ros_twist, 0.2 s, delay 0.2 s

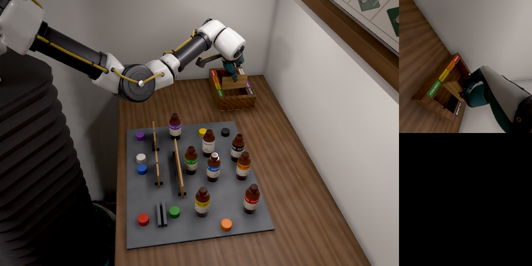R 597 -474 108, 28 -27 -92, 73 68 2, 0, tips 16 39 123, 24 52 125, 6 51 125, -10 43 56, -22 41 51. Base. Camera -330 -868 735, 64 37 -67, 52 -85 3

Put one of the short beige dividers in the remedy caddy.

twist: {linear: {x: 0.000, y: 0.001, z: -0.010}, angular: {x: 0.08, y: 0.06, z: 0.00}}
gripper: {position: 0.000}
thumb: {thumb_x: 0.000, thumb_y: 0.000, thumb_z: 0.000}
index: {index_x: 0.000, index_y: 0.000, index_z: 0.000}
middle: {middle_x: 0.000, middle_y: 0.000, middle_z: 0.000}
ring: {ring_x: 0.000, ring_y: 0.000, ring_z: 0.000}
little: {little_x: 0.000, little_y: 0.000, little_z: 0.000}
cmd_vel: {linear: {x: 0.000, y: 0.000}, angular: {z: 0.00}}
